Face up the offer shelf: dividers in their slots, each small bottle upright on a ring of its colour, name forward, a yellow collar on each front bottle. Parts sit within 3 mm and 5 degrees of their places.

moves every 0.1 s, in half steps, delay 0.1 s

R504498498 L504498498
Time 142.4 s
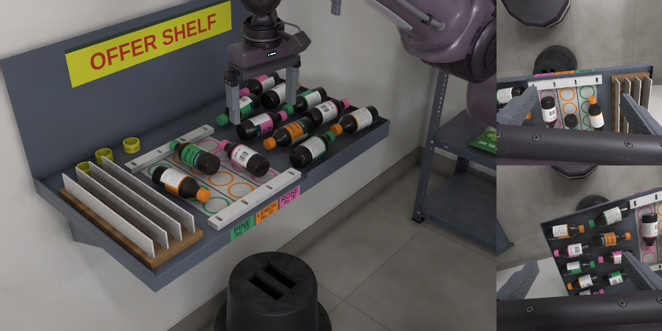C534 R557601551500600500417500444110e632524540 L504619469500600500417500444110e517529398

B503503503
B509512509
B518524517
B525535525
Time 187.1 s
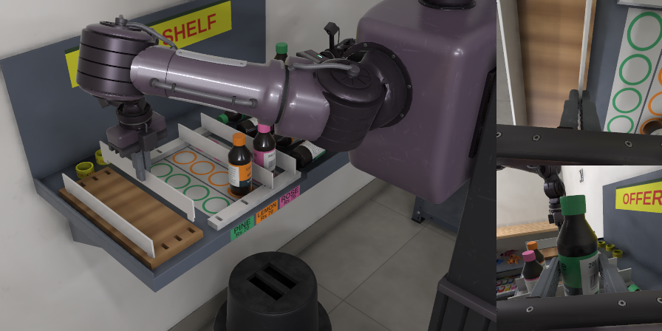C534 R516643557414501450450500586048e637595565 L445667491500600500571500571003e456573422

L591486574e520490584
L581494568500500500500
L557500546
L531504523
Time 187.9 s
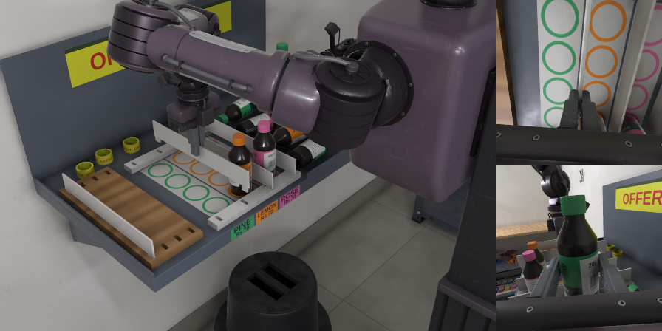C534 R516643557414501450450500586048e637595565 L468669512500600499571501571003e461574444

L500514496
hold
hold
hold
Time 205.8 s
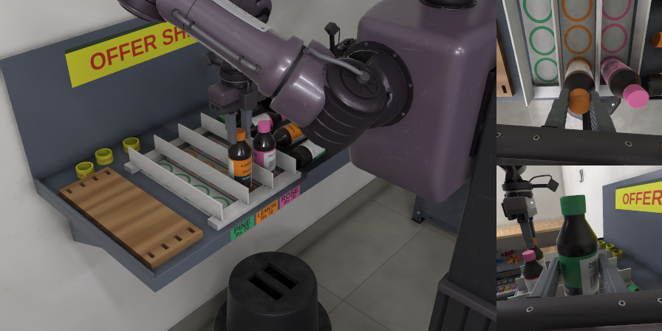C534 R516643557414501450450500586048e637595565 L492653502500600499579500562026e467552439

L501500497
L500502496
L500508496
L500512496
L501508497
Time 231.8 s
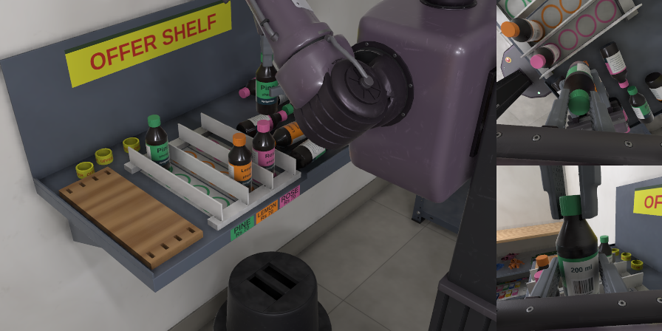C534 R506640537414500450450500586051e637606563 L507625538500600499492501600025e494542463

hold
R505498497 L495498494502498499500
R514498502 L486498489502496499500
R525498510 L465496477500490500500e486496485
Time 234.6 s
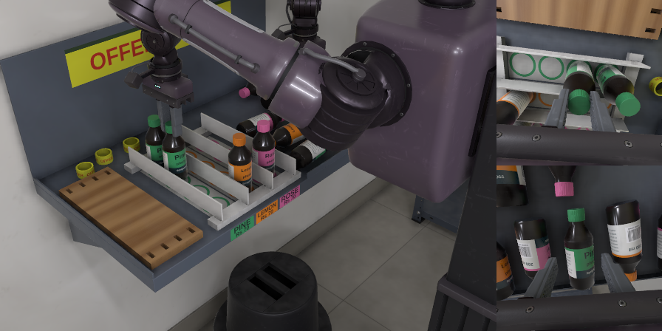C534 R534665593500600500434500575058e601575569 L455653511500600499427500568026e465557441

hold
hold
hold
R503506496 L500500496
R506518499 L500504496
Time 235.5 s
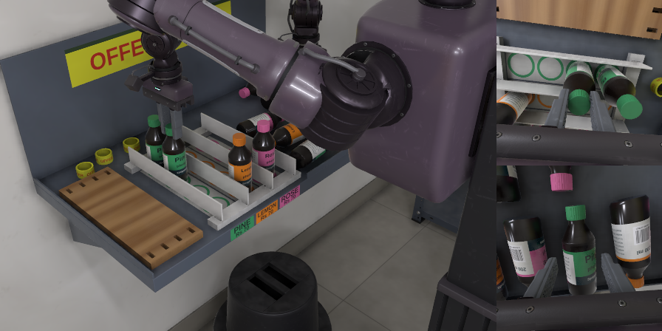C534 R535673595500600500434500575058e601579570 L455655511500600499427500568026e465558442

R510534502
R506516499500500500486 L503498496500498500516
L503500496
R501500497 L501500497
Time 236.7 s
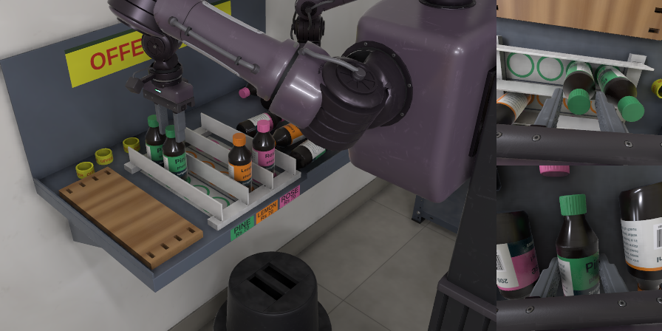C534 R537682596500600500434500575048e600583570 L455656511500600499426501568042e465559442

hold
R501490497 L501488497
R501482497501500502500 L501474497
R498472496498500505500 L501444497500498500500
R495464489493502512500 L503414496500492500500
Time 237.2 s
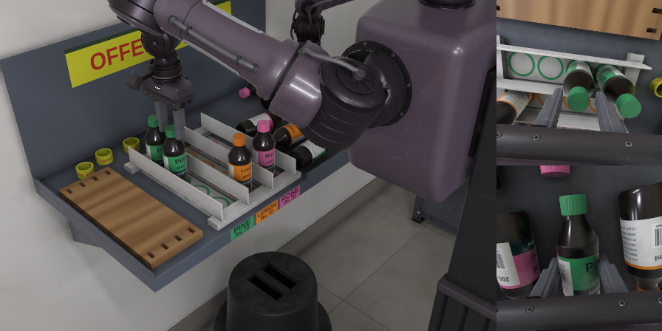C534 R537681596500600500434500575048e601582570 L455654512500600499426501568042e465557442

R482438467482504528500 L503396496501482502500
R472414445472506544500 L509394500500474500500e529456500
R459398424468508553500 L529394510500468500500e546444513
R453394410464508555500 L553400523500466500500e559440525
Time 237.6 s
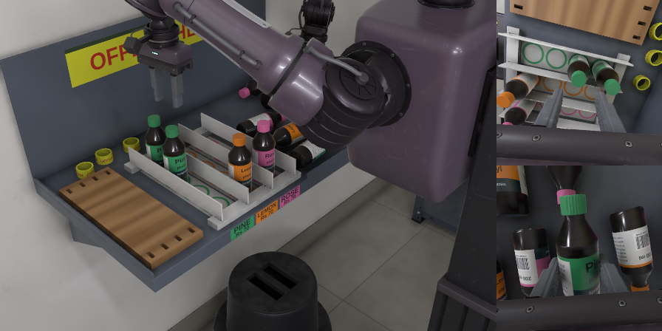C534 R533668590479597488437496577048e615581570 L456633512500600499418500558042e470548439

R450400404464506555500 L576424535500466500500e561450535
R447416403462506556500 L590452544500466500500e557464541
R446444401461506554500 L595478546500466500500e548482546
R447466403461504554500 L596492547502466499500e538498548
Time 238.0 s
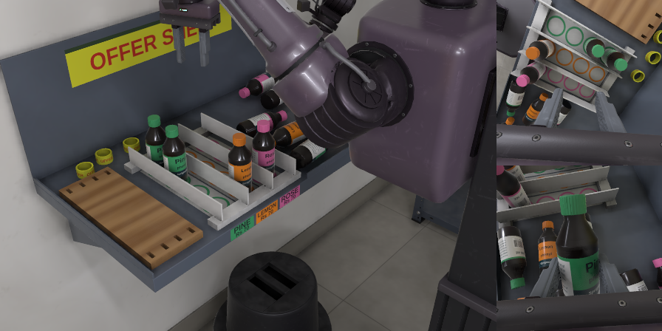C534 R522648570442574466444493582048e634585566 L472616520499600499406500534042e482537444

R450476404460504555500 L598500547502466499500e541500549
R454480404460504555500 L597500545501466497500e543504553
R458482407461502552500 L593500542501466497500e546504551
R465484417465502548500 L584500537502470499500e548502546
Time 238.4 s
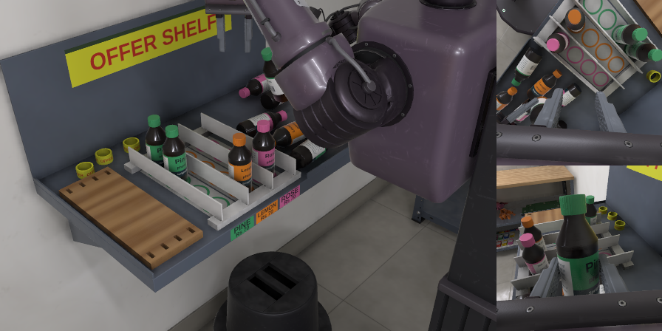C534 R511642549418533452449496586048e640594564 L493615531500600499400500509042e491536454

R476488441474502534500 L559498525500480500500
R487494464485500520500 L532500511500488500500
R494496483 L512500503502494499500
hold
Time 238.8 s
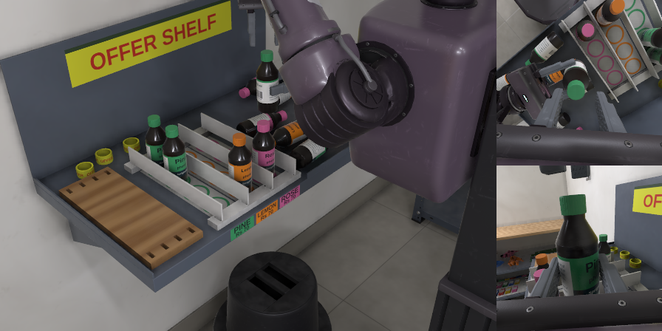C534 R506640537414501450450500586048e636602564 L507615538500600499400500492042e499536461

R500498496500500500500
hold
hold
hold
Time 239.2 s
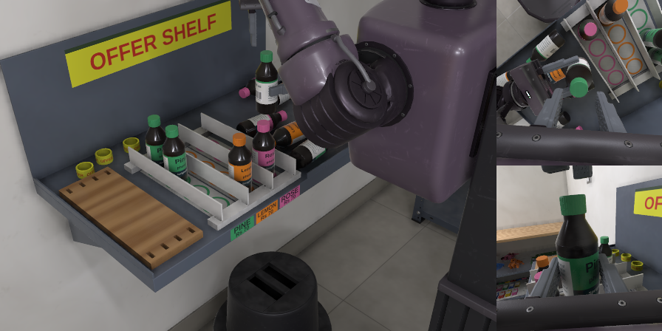C534 R505640536414500450450500586048e635603564 L507615538500600499400500491042e499536461

hold
R501496497
hold
hold
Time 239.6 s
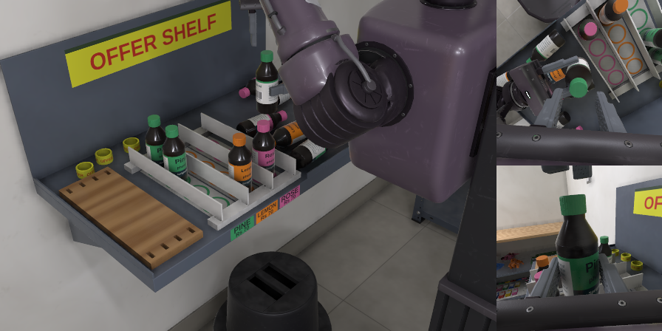C534 R506640537414500450450500586048e636603564 L507615538500600499400500491042e499536461

hold
L502506495
L504514494
L504526494
L502538495
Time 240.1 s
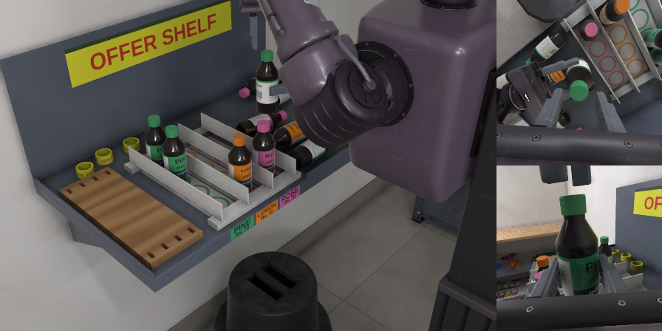C534 R506639537414500450450500586048e636603564 L508617538500600499400500491042e498537461

L500536496
L500526496
L501512497
hold
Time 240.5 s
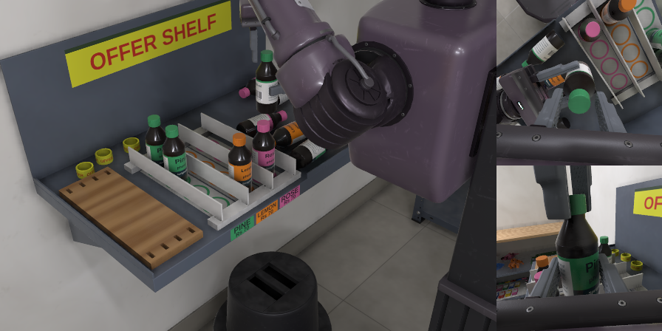C534 R506640537414500450450500586048e636603564 L508624538500600499400500491042e495540463

hold
L500498496500500500478
L500500496
hold
L500500496
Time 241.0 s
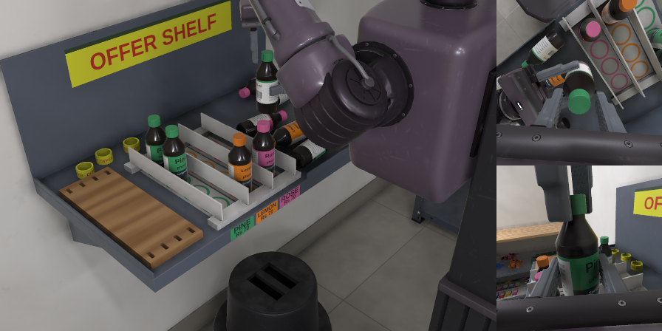C534 R506639537414500450450500586048e636603564 L508625538500600499400500491040e495541463

hold
hold
hold
L500500496500500500490
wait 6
R501498497500500500515
hold
hold
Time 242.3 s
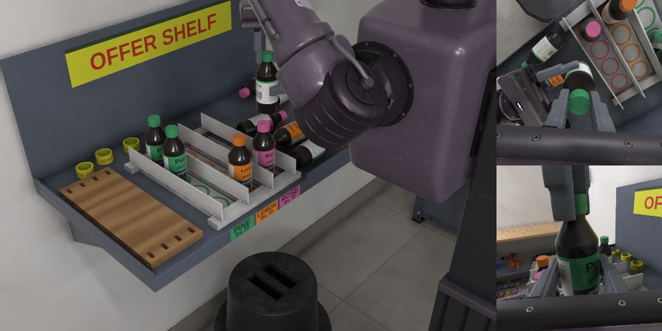C534 R506640537414500450450500586049e636603564 L508625538500600499400500491026e495541463

hold
hold
hold
R501500497 L500496496
R510500502 L492496488502508499500
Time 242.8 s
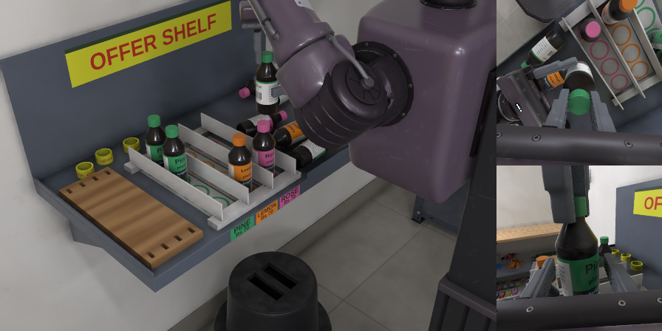C534 R506639537414500450450500586064e636603564 L508625538500600499400500491026e495541463

R519498507 L481496478502518499500
R530498512 L454496455500536500500
R539500517497500495500 L432496433500554500500e471474443
R531502510488502479500 L418496422500566500500e471470430
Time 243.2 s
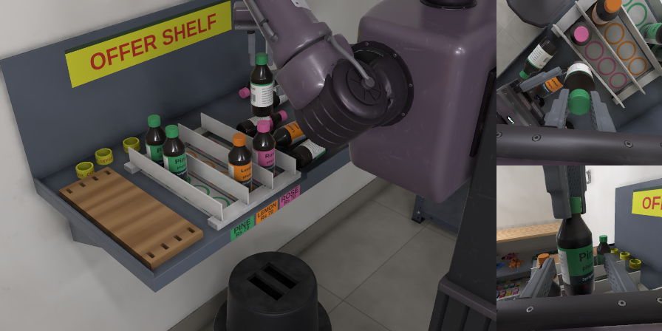C534 R510639539414500450450500586064e639601563 L503625533500600499400500507026e491539458

R519502498477502462500 L415496419501570502500e475476428
R514506493468506447500 L415496419501570502500e474484431
R516508492462512434494 L415496419500572500500e462502434
R519510493459518429500 L419498423500572500500e455518437
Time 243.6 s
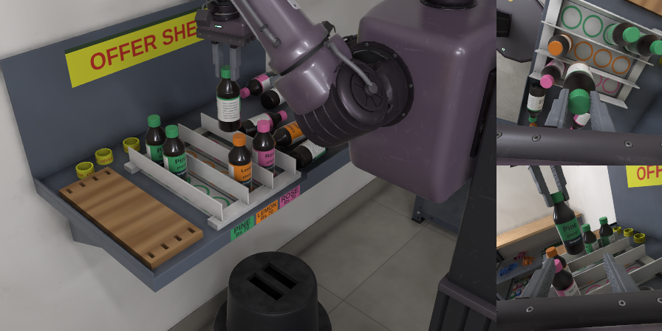C534 R515641540414515451456527585064e645596561 L484625516500600500417500555026e484534440

R521510492459524429500 L426500429498572501500e458524445
R521508492462530430500 L449498449498572501500e478512464
R522508494463534431500 L473496471500572500500e491504482
R523508493466540432500 L490496489501572502500e496504495
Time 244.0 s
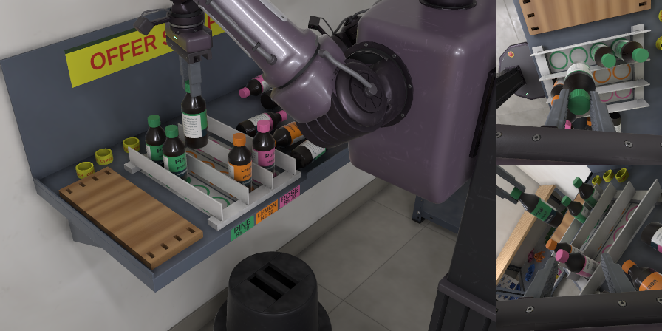C534 R519643539423546456497567574058e648592560 L468625501500600500458500591026e475537427

R524508495468544433500 L498502496499572503500e498502505
R523506493472548436500 L502518499498572501500e491512509
R523506493477554438500 L501538497500572500500e483522510
R523508493481558441500e440478527 L500564496500570500500e473536513
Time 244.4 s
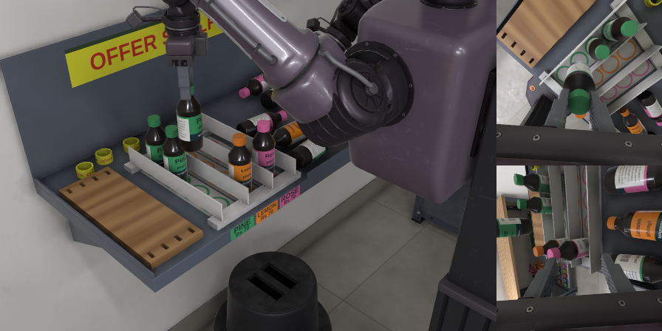C534 R524645538439571465554570548058e642590563 L467627500499600499513501599026e474538426

R523506493483562442500 L500584496500562500500e462552518
R526506494489564443500 L501592497502544499500e460560519
R526508494493566448500e418468519 L501584497502524499500e464564517
R526524494498570450500e416454514 L503556496500510500500e476548514
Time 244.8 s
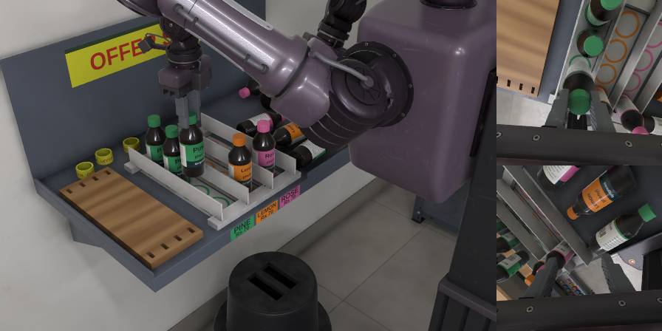C534 R530646538462590478592540505058e628585568 L467644500499600500555500584026e467548429

R528546493502572453500e410444505 L503530496
R526566494507570459500e405440496
R525576497511566464500e403448491 L503500496
R519558498510546475500e424466490
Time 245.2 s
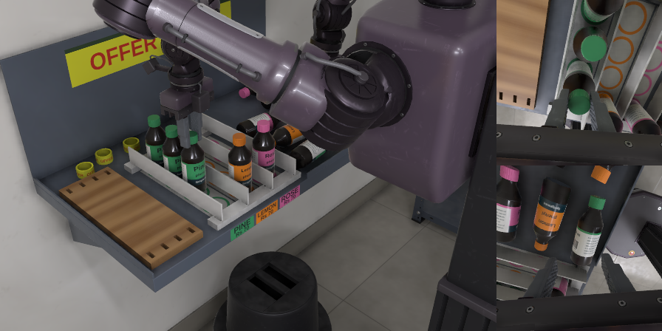C534 R535656537488599493589507455058e610573569 L467653500499600500559501581026e463555431

R510532498507526488500e455486493
R506512499e480498496
hold
R504498498500500500500
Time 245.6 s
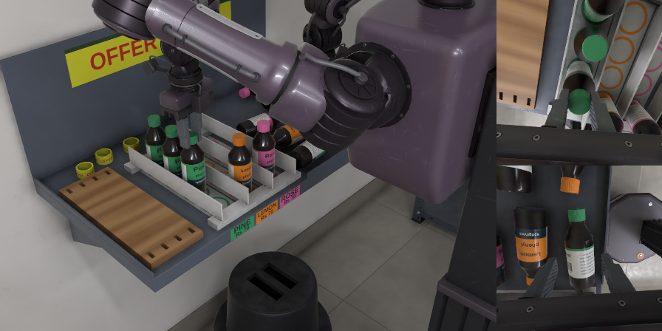C534 R537665537500600500576500435058e599569568 L467653500500600500558500581026e463555430

hold
hold
hold
R497508495 L500500500
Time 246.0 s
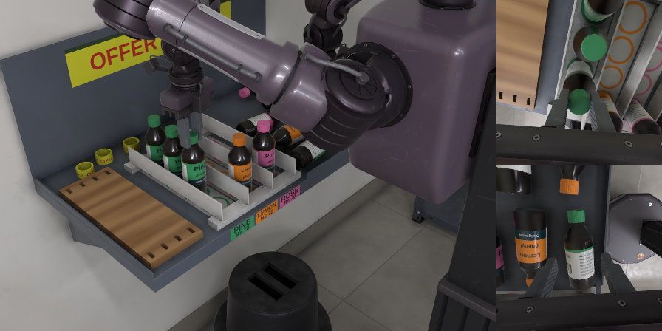C534 R538665537500600500576500435058e599569568 L467653500499600500558500581026e463555430

R497518493 L501504502
R493536490 L503508501
R491552486 L502510499
R491558486 L501508497
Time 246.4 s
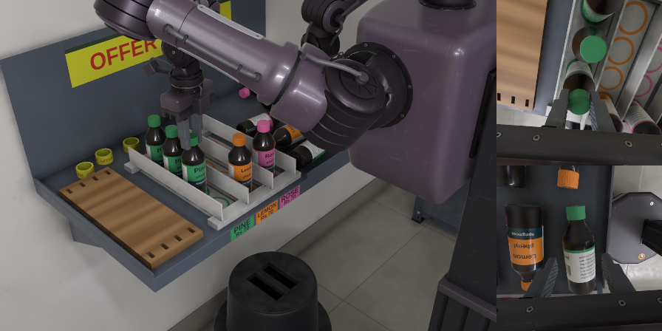C534 R536671536500600500576500435058e596571568 L467655500499600500558501581026e463556431

R492554488
R496536491
R499518494498500501486 L502498499500500500516
R501506497 L502500499
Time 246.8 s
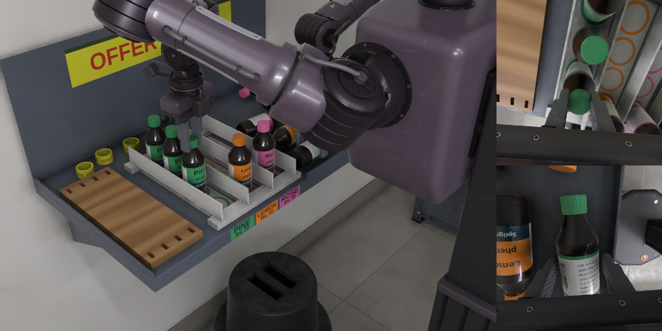C534 R534682533500600500576500435058e590578568 L467656500500600500558500581026e463556431

hold
R502500499
hold
R501500497502500499491
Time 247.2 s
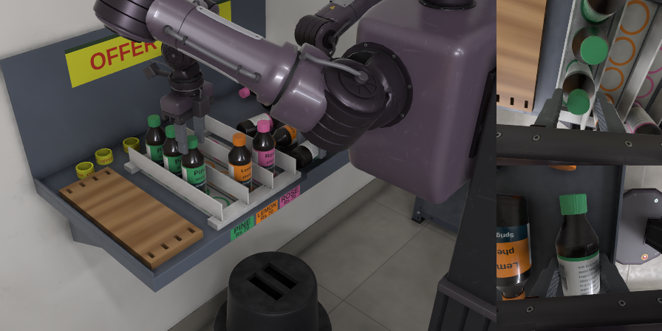C534 R534682533500600499576500435048e590578568 L467656500500600500558500581042e463557432

hold
hold
R502500499500500500504
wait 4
L504500500
hold
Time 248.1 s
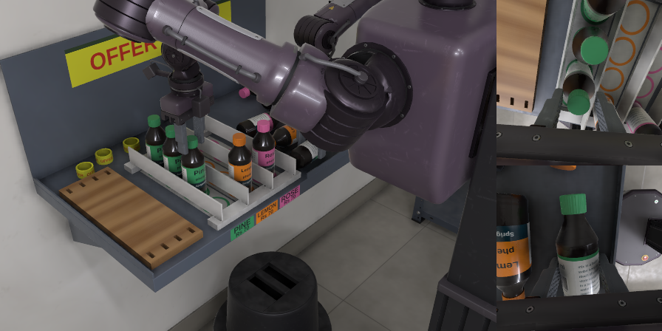C534 R534682533501600500576500435048e589578568 L467656500500600500558500581042e463557432

L504498498
hold
hold
R499480498e502484499 L502490499
R497456499499500503500e507474497 L502476499
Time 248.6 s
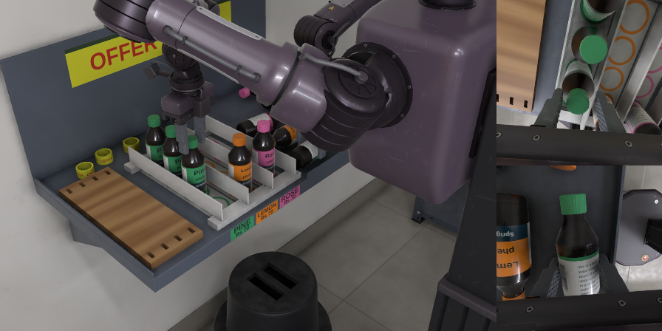C534 R534682533501600500576500435048e589578568 L467656500500600500558500581042e463557432

R490428502498492505500e524462500 L503450496500502500500
R486408502495482509500e534456497 L505426497500506500500
R478394500492460521500 L512412506500514500500
R475394499490440534500 L522408518500520500500
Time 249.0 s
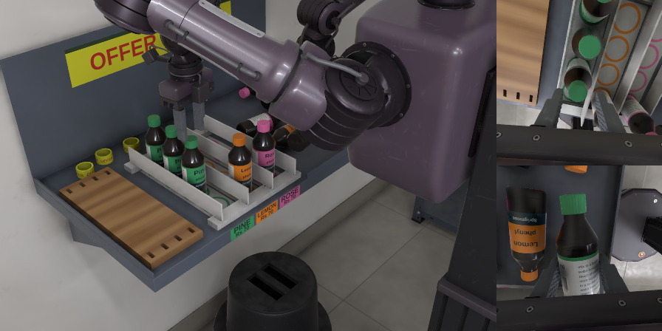C534 R532668534497600498580501440048e594570567 L467646500500600500560500580042e465552429

R474410501491430542500 L546406540500522500500
R472432502496426546500 L569408562500524500500e561442558
R472460502502426550500 L583418576498526501500e578438571
R474480501506428555500 L585430577498526501500e577456574
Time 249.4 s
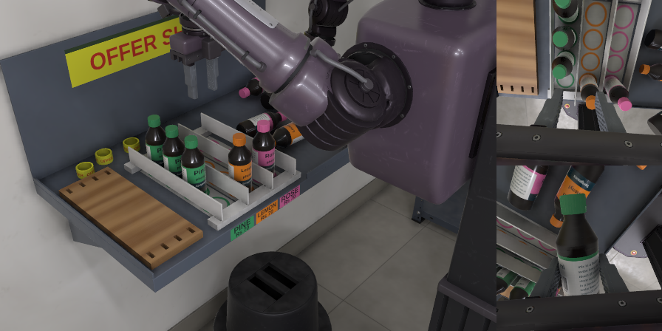C534 R526648534472595484595526486048e615568568 L476626509500600500573500569042e474541435

R475490499512430558500 L587454576500524500500e567480576
R473492499518434560500 L584480573500524500500e561496577
R471492499521440563500 L580494570501524497500e560506575
R472492498525444566500 L572498563501522497500
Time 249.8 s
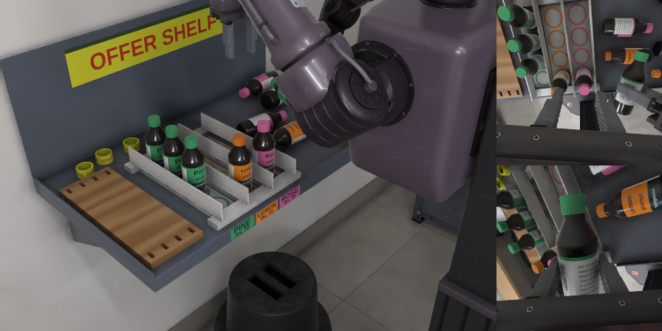C534 R520645535446578469569562536048e631577567 L496615527499600499585501553042e490535451

R475492499530448568500 L552500544502516499500
R476490500534454570500 L528500522502508499500
R475490499536460571500e510524498 L509500505
R475490499540466574500e495518503
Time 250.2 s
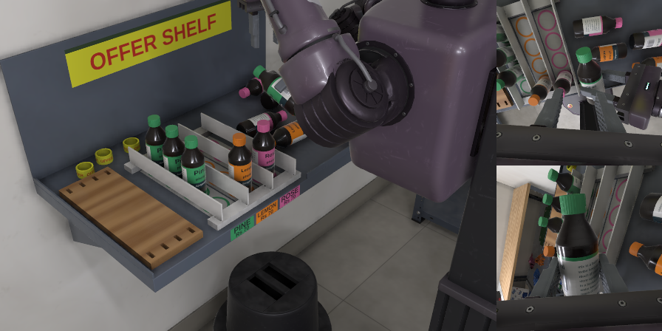C534 R514644535426553458512572569048e638584565 L508615538500600499591500542042e499536461

R477488498542472575500 L499498494500500500500
R479488501544478574500 L500498496
R481488502543484572500
R483488501540490570500
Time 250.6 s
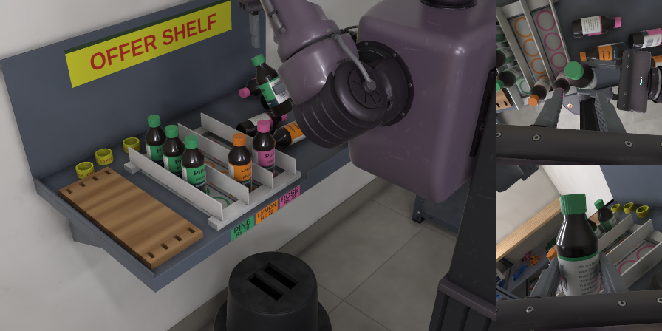C534 R508642536415522452462538584048e636589566 L507615538500600499591500542042e499536461

R488490499528496549500
R493492499517498525500
R496494497508500512500
hold
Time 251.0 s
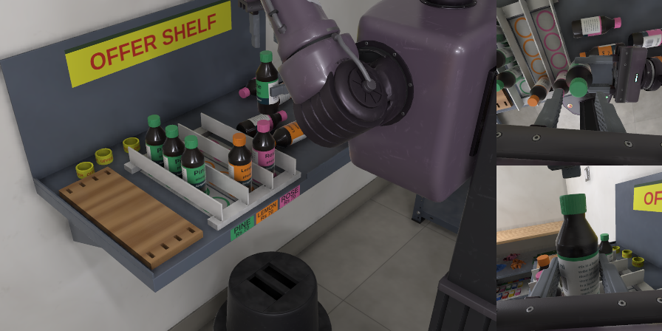C534 R506640537414501450450502586048e631595567 L507615538500600499591500542042e499536461

hold
hold
hold
hold
hold
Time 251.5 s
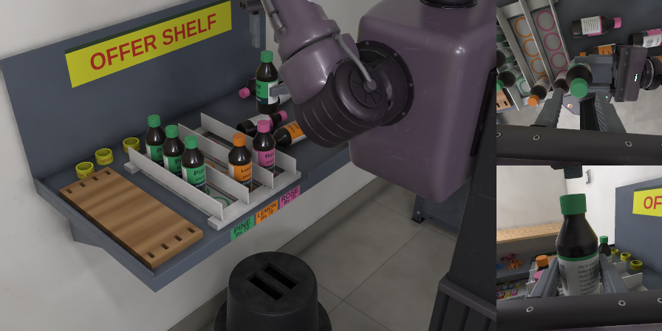C534 R506640537413500450450500587048e630595567 L508615538500600499591500542042e499536461

L499500494
hold
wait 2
L500504496
L501514497
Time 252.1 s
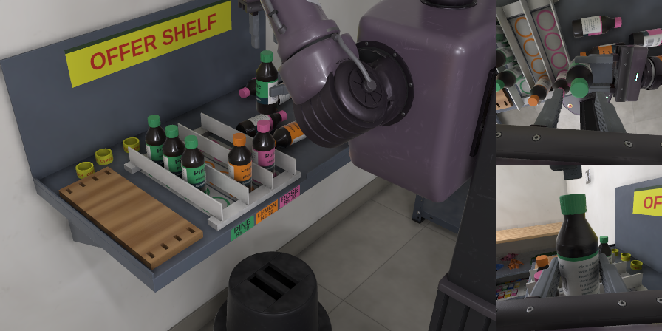C534 R506640537413500450450500587048e630595567 L507615538500600499591500542042e499536461

L501528497
L500538496
L500536496
L500526496
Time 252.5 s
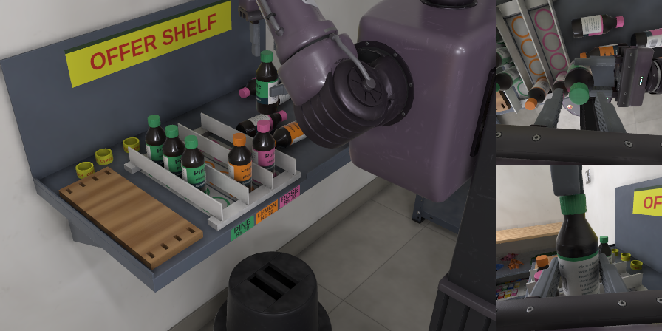C534 R506640537413500450450500587048e630595567 L507621538500600499591500542042e497538462

L500514496
hold
hold
L500498496500500500478
